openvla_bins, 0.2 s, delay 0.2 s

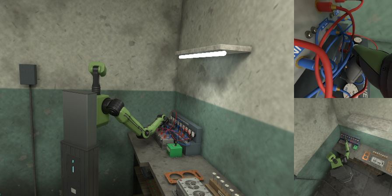R 283 291 1892, 82 56 10, -1 -17 99, 0, tips 17 37 107, 18 59 110, 7 45 63, -10 44 55. Base. Camera 1513, 5 -99 -16

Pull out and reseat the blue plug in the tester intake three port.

129 129 128 127 128 130 0 128 128 128 128 128 128 128 128 128 128 128 128 128 128 128
